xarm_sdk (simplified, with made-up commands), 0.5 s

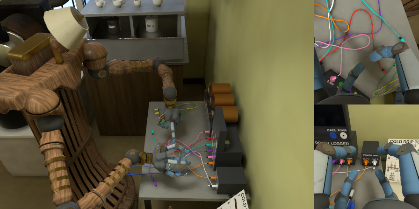R 728 -80 207, 93 32 -18, 11 -71 -69, 76, tips 0 -48 179, 48 0 179, 0 48 179, -47 0 179. L 561 203 147, 0 0 -100, -90 -43 0, 22, tips 0 21 163, 146 0 157, 0 -21 163, -146 0 157. Base. Camera 904 -929 1328, -27 72 -64, 95 32 -5
right.set_servo_cartesian([727.8, -80.2, 206.6, -104.7, -44.3, -60.8])
right.set_gripper_position(331)
right.move_thumb(0.0, -47.8, 178.8)
right.move_index(48.0, 0.1, 178.7)
right.move_middle(0.0, 48.0, 178.7)
right.move_ring(-47.5, -0.3, 178.6)
left.set_servo_cartesian([561.3, 202.5, 146.6, 179.8, 0.1, -64.5])
left.set_gripper_position(97)
left.move_thumb(0.0, 20.9, 162.8)
left.move_index(146.2, 0.0, 157.3)
left.move_middle(0.2, -21.1, 162.7)
left.move_ring(-145.7, -0.2, 157.4)
base.move(0.0, 0.0, 0.0)

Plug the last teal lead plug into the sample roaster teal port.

right.set_servo_cartesian([727.8, -80.5, 206.7, -104.6, -44.2, -60.9])
right.set_gripper_position(332)
right.move_thumb(0.0, -47.3, 179.3)
right.move_index(48.2, -0.3, 179.4)
right.move_middle(0.3, 48.5, 178.6)
right.move_ring(-47.8, -0.3, 178.7)
left.set_servo_cartesian([561.2, 202.2, 146.7, 179.8, 0.1, -64.6])
left.move_thumb(0.0, 21.0, 162.9)
left.move_index(146.8, 0.0, 156.6)
left.move_middle(0.2, -20.5, 162.9)
left.move_ring(-145.2, -0.2, 157.6)
base.move(21.2, 108.9, -0.1)
